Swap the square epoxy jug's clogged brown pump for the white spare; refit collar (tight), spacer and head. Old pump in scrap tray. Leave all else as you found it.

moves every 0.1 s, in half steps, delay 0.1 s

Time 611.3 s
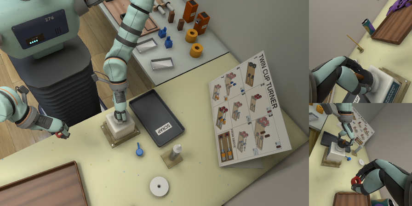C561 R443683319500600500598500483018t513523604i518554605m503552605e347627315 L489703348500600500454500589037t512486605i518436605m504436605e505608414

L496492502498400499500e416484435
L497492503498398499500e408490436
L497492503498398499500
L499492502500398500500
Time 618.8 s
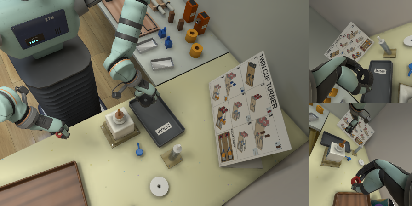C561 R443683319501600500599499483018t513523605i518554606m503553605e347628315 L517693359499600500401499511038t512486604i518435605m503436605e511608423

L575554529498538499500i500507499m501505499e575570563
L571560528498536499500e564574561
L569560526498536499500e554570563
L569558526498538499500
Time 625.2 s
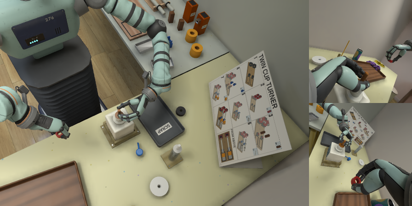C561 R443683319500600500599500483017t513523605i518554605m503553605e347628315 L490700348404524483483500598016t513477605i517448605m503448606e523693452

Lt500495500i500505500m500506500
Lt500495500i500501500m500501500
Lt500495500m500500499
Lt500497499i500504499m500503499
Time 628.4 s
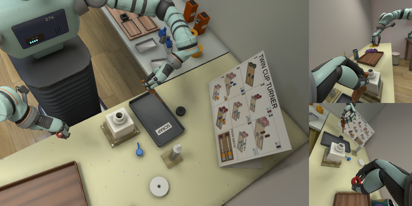C561 R443683319500600500599500483018t512523605i518554605m503553605e347628315 L513687372442582500523517596005t515471604i518453605m504454605e530674463

L504566511493516465500
L503564513491516467500
L503566513491516467500
L503568513491514467500
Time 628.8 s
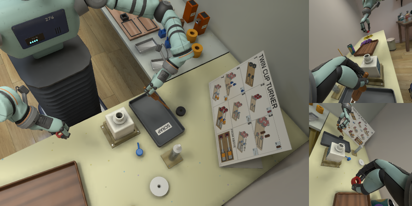C561 R443683319500600500599500483018t512523605i518554605m503553605e347628315 L515703375464593501539514591005t515471604i518453606m504454605e528680465

L504568511493514465500
L504566511493516465500
L503568513491516467500
L499568510491514467500
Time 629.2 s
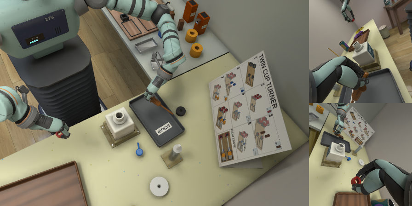C561 R443683319500600500599500483018t512523605i518554605m503553605e347628315 L517719377490599498552508585005t515471604i518453606m504454605e525687469

L498566506493512471500
Rt502508498 L497562503494510476500
L497548503496506486500
L497532503
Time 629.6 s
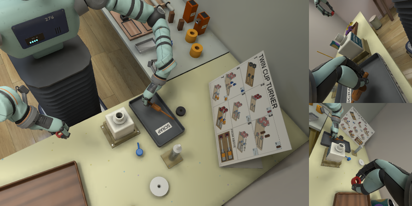C561 R443683319500600500599500483018t512523605i518554605m503553605e347628315 L518734378509599493560501580005t515471604i518453606m504454605e521694470

L499514502
hold
Lt500482493
hold
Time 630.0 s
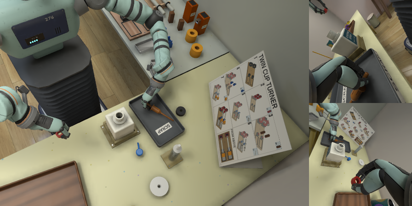C561 R443683319500600500599500483017t513523605i518554605m503553605e347628315 L518737378509599492560500580005t515471604i518453606m504454605e520695470

L499502502t500486495i499510496m500504498
L499500502t500495499i500503499m500501500
Lt501501500i500499500m500499500
Lt501501500i500499500
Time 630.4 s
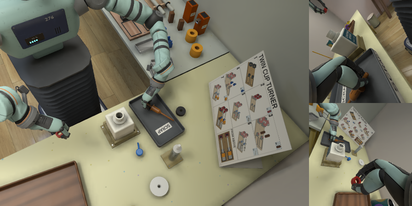C561 R443683319500600500599500483017t513523605i518554605m503553605e347628315 L518738378509599492560500580006t514472605i517452606m504453606e520696470

L497494500t501501500i500498500m500498500
L499480502499498504500t500502500i500498500m500497500
L500464500498494509500t500505500i500493500m500493500
L503458497499486517500t499510500i500489500m500488500
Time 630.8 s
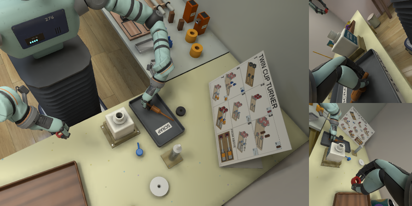C561 R444683319500600500599500483017t513523605i518554605m503553605e347628315 L518735378507599492559502581011t515474605i517450606m504451606e521694471

L507456495497480526500i500489500m500489500
L512458489494480529500t499506500
L515462482494480529500
L516466477496478530500t499501500m499499500
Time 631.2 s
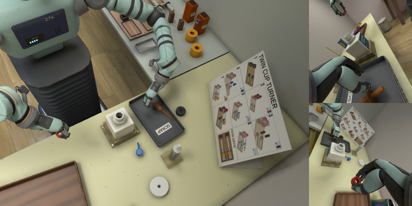C561 R443683319500600500599500483017t513523605i518554605m503553605e347628315 L520726376490599489546515588031t514483605i517438606m504439606e522692471

L518466476496478530500
L518466476494478529500
L518466476494478529500
L518468476494478529500
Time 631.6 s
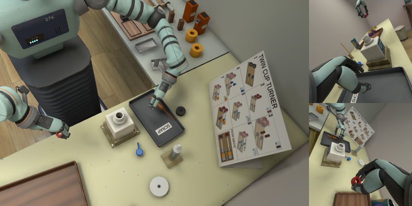C561 R444683319500600500599500483017t513523605i518554605m503553605e347628315 L523719370470594482526526593032t513483605i517438606m503439606e523692467

L518472476494478529500
L517474473494478529500
L519476471494478529500
L519480471494478529500
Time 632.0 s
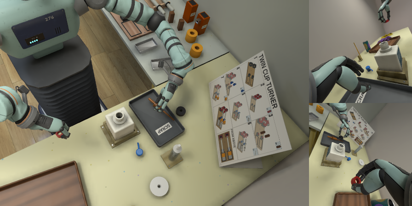C561 R443683319500600500599500483017t513523605i518554605m503553605e347628315 L527713364453584472503534594032t513483605i517438606m503439606e522693464

L519482471495478527500
L520484470495478527500
L520488470494478529500
L521492468494478529500
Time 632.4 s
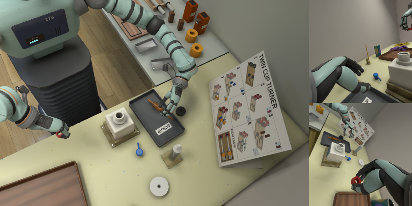C561 R443683319500600500599500483017t513523605i518554605m503553605e347628315 L532710356442571460480535591032t513483605i517438606m503439606e521696459

L521494465494478529500
L521494465494478529500
L521496465496478530500
L521496465497478529500
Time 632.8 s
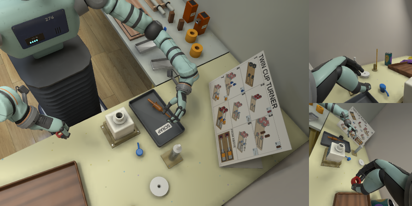C561 R443683319500600500599500483017t513523605i518554605m503553605e347628315 L537709348435555447458532585032t513483605i517438606m503439606e520699453

L521496465495478527500
L521496465494476529500
L520496464494476529500
L520496464495478527500
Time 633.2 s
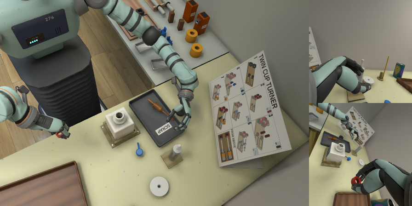C561 R443683319500600500599500483017t513523605i518554605m503553605e347628315 L542708340434537435438523575032t513483605i517438606m503439606e517701447

L518496466495478527500
L518496466494478529500
L520496467494478529500
L518496469495478527500
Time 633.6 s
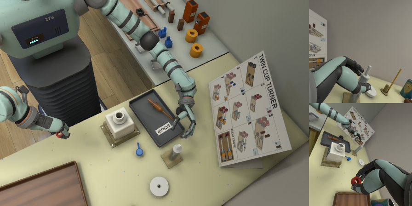C561 R443683319500600500598500483017t513523605i518554605m503553605e347628315 L547707332439520423423510563032t513483605i517438606m503439606e515702440

L514496470496482523500
L508496484498488514500
hold
hold
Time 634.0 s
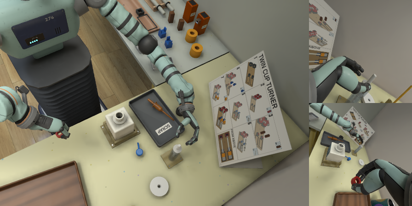C561 R443683319500600500599500483017t513523605i518554605m503553605e347628315 L550707326446510417416500554032t513483605i517438606m503439606e514702437

hold
L489498488t500494500i500507500m500506500
L479500475
L476500469t500494500i500507500m500506500
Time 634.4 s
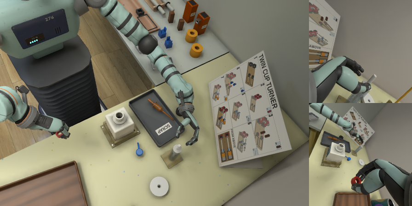C561 R443683319500600500598500483017t513523605i518554605m503553605e347628315 L549707324446510416416500554028t513481605i517441606m503441606e514702435

L476498472t500494500i500508500m500506500
L484496484t500495500i500507500m500506500
Lt500495500i500507500m500506500
Lt500495499i500508499m500506499
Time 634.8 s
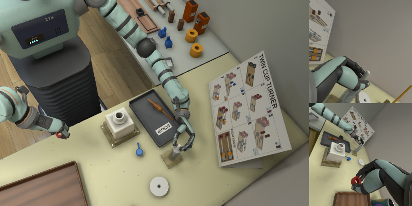C561 R443683319500600500599500483017t513523605i518554605m503553605e347628315 L546708319446510416416500554013t513475605i517449606m503448606e512701432

Lt500495499i500508499m500506499
Lt500499499i500504499m500501499
Lt500495499i500504498m500502499
Lt500493498i500505498
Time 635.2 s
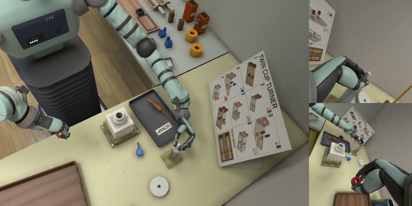C561 R443683319500600500599500483017t513523605i518554605m503553605e347628315 L546708319446510416416500554008t513473605i518453606m503451606e512701432

hold
hold
L499494502i499505498m501503499
L499478502
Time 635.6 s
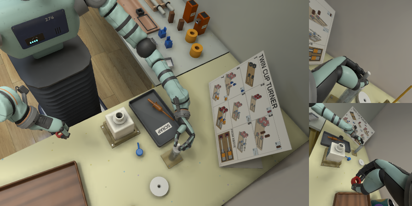C561 R443683319500600500599500483017t513523605i518554605m503553605e347628315 L546707319446510416416500554007t513472604i518453606m503451606e512701432

L497456503500502497500
L499430504500508497500
L500408503500514500500
L500396500500516500500
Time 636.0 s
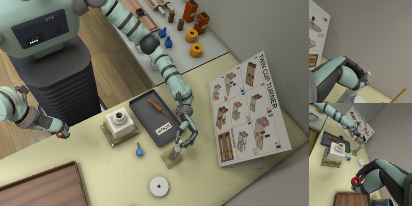C561 R443683319500600500599500483017t513523605i518554605m503553605e347628315 L546694319442511420419500559007t513472604i518453606m504452605e518694434

L497394500500516500500
L491396505500516500500e528442495
L478404513500518500500e524448502
L453432528500518500500e519472524
